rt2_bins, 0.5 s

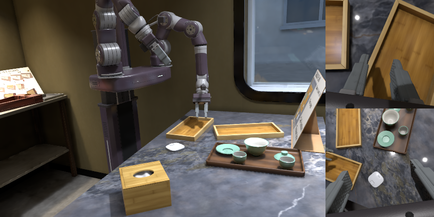R 418 -179 416, 43 39 -81, 67 -74 -1, 94. L 355 154 82, 26 -50 -83, -89 -45 -1, 36. Base. Camera 1112 -984 503, -65 71 -26, 75 66 -8

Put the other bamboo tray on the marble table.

0 128 128 128 128 128 128 0 44 115 145 134 130 88 141 128 128 128
